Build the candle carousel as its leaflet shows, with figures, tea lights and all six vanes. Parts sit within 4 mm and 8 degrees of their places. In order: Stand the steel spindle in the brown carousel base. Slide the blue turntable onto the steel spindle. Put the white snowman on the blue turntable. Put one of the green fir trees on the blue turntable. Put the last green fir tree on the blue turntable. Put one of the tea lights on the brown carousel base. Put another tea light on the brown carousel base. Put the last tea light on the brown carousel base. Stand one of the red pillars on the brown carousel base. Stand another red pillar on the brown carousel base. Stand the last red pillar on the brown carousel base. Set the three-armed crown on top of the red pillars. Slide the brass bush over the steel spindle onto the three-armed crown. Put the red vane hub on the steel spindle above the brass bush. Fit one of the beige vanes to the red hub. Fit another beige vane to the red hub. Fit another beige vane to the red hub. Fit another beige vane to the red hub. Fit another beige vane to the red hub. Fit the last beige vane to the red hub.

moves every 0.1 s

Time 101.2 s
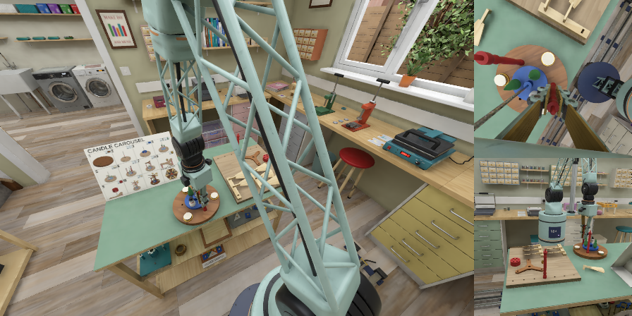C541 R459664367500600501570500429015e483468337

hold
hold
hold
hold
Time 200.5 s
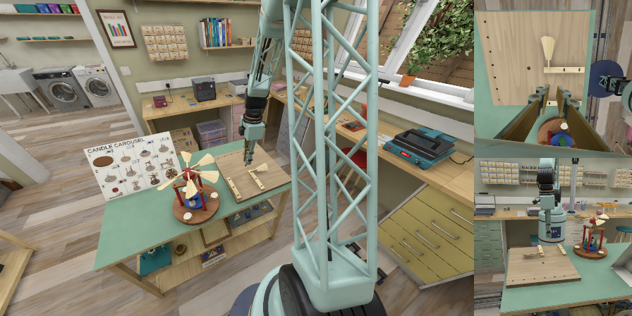C541 R518649425494600497530499405021e530467356

R542533531503490498500
R534534525502492498500
R525534519502494498500
R514528510502496498500
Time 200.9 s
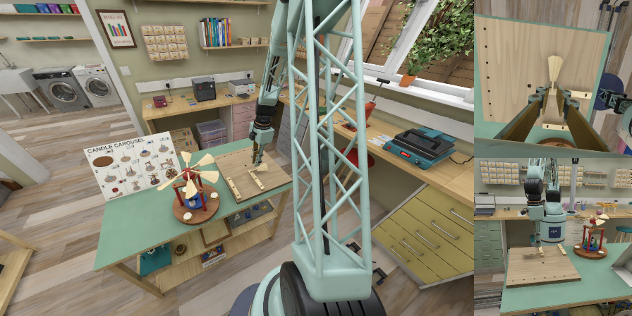C541 R531663434495600496540499409021e537478371

R505519504
R501509500
R501504500502500499500
hold
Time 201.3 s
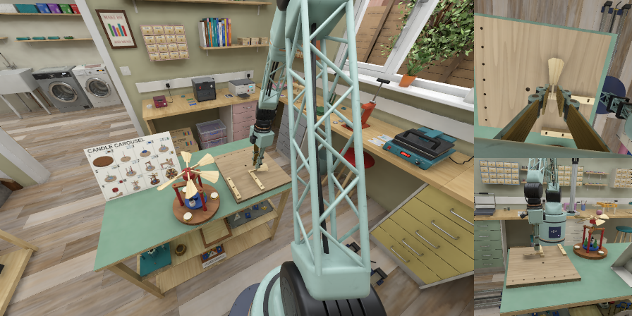C541 R531666435496600498541500409021e537481375

hold
hold
hold
R498505499
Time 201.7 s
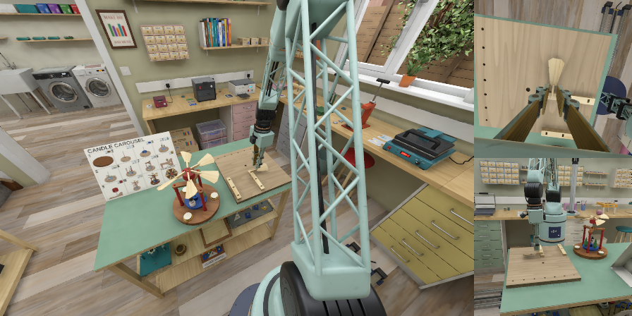C541 R531666435496600499541501409021e537481375

R496510497
R494515496
R493517497
R493515497
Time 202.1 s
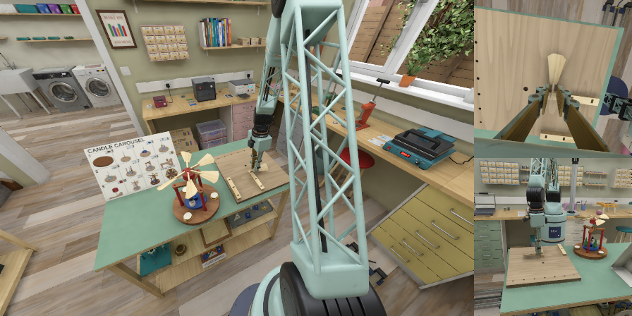C541 R529673433496600498541500409021e536484378

R495511498
R498505499
hold
hold
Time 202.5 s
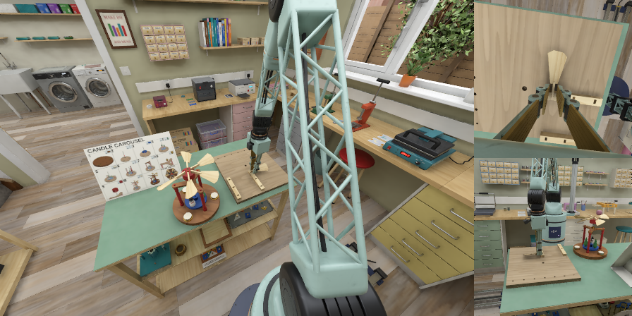C541 R528675433496600499541500409021e534486380

R500499500500500500479
R500500500
hold
hold
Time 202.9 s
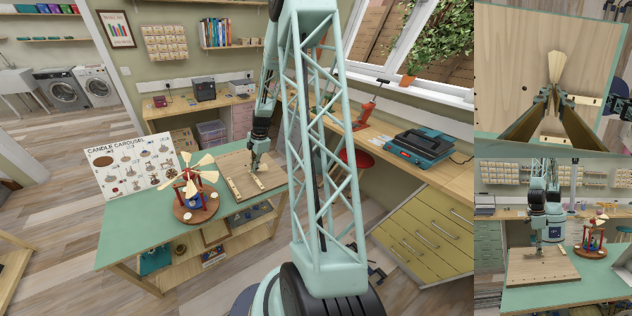C541 R528675433496600498541500409005e534486380

hold
hold
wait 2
R500492500
R500481500
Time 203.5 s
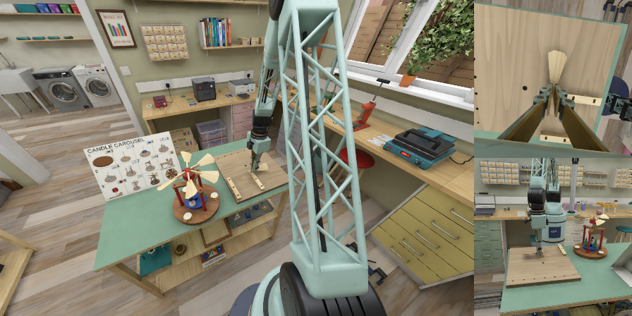C541 R528673433496600498541500409005e534485379

R499465499
R497455498500498500500
R492446495500493499500
R486442492500489499500
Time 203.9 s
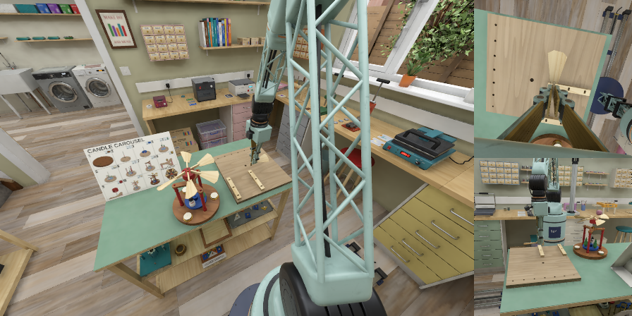C541 R525653431497600500547502412005e534474366

R477444486500483498500
R469449482500477497500
R462456478500471496500
R457462475501467497500
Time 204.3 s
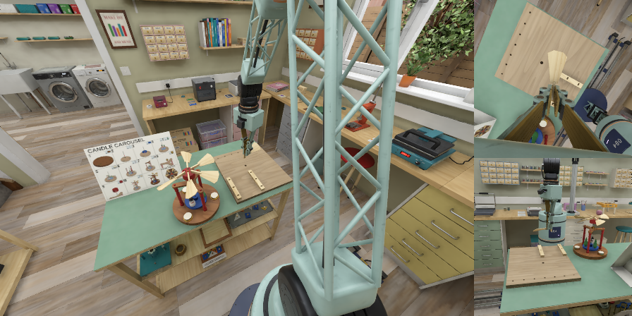C541 R512631424502600503576501434005e527461346

R452470473502464498500
R449475470502461498500
R447478469503460499500
R447479469503460500500
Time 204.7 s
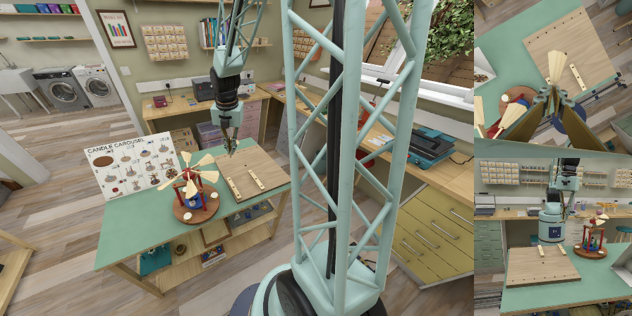C541 R490621412503599510599498485005e519454328

R448480469503460501500
R447480469503460503500
R447480469503459504500
R448479470502459504500
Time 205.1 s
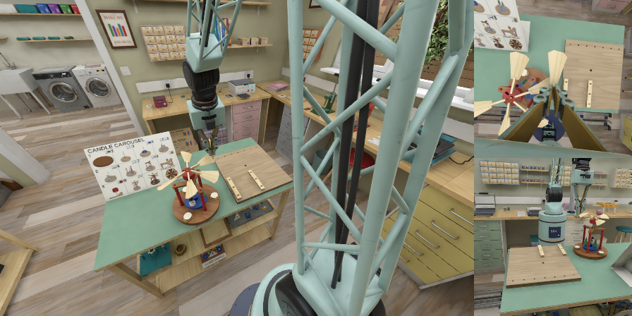C541 R468612399495598517590497543005e516449312

R448480470502460504500
R449481470501461505500
R452486471500463506500
R456493474500464506500
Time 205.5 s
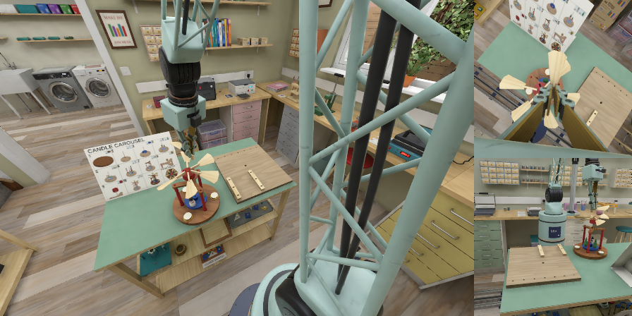C541 R447604387483597515554497584005e516446303

R464507480499468506500
R475522485499474506500
R486528493499483505500
R494522497499491503500
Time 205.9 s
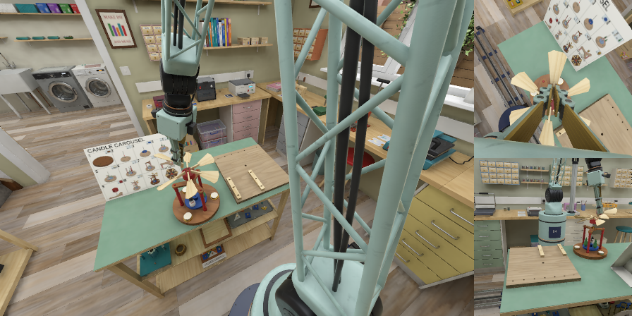C541 R438612382475596507524499597005e511448307

R499512499500496502500
hold
R500501499
hold
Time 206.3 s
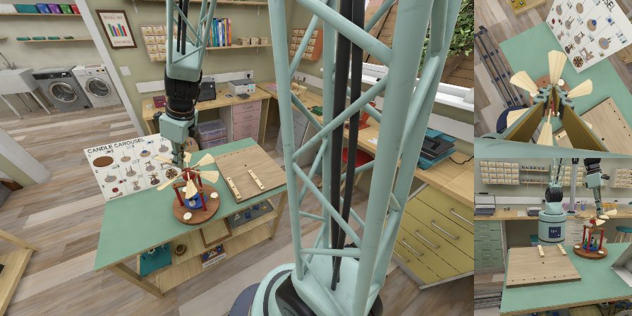C541 R438614382473596507523499597005e510449310

hold
hold
R503502499
R505503499
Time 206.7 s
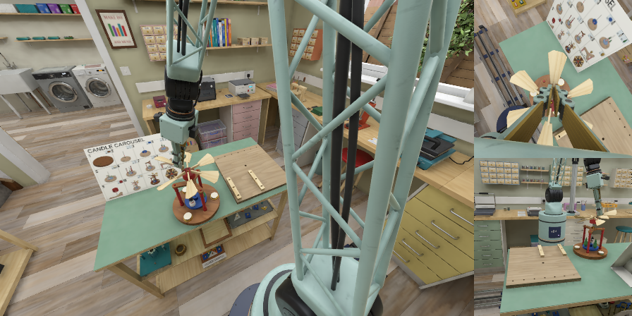C541 R439615381473596507522499597005e510449310

R504504499
R502504500
R501504500500500498500
R500504500499500496500
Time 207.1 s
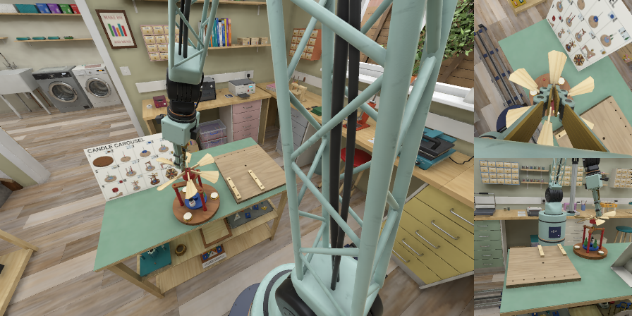C541 R439616381474596507522499597005e510449310

R497504500497500491500
R495505501497500486500
R496504502498500489500
hold
